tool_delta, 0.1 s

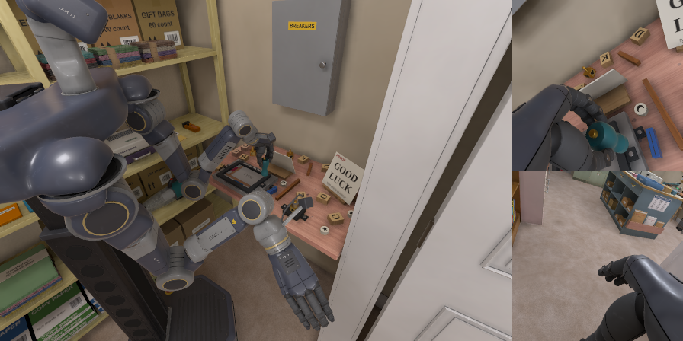R 106 539 273, 34 94 -2, 33 -14 -93, 96, tips 15 -12 123, 21 106 124, 4 106 125, -13 107 122, -28 104 102. L 14 524 802, 0 100 0, -56 0 -83, 30, tips 15 -23 124, 24 -67 125, 6 -68 125, -10 -43 56, -22 -42 51. Base. Camera 672, -2 58 82, 100 4 0

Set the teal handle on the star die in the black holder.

R500500500 L550517493500500490485t504474492i498513496m500511496r500500500l500500500 B500500500
